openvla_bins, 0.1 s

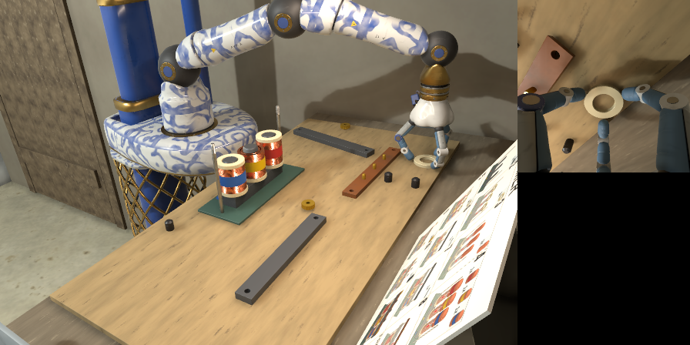R 393 -32 1024, 8 89 45, 90 12 -41, 59, tips 0 -38 139, 33 18 139, -33 18 139. Base. Camera 498, -9 -88 -46

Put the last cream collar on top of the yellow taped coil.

128 128 128 128 128 128 106 128 128 128 128 128 128 128 128 128 128 128 128
